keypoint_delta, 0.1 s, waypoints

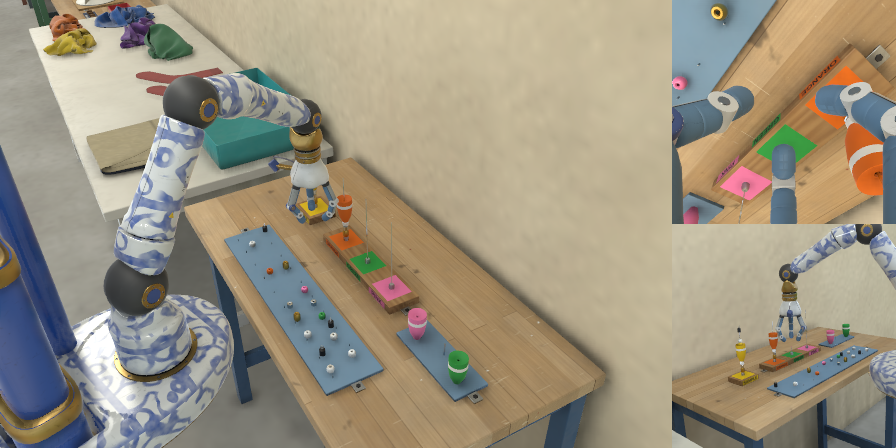R -97 838 1268, 0 100 1, 79 -1 61, 47, tips 0 -31 146, 27 16 147, -27 15 147. Base. Camera 979, -3 57 82, 100 5 0

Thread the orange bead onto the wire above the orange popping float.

R424554462506500512492501484t500508500i494496500m507496500 B500500500
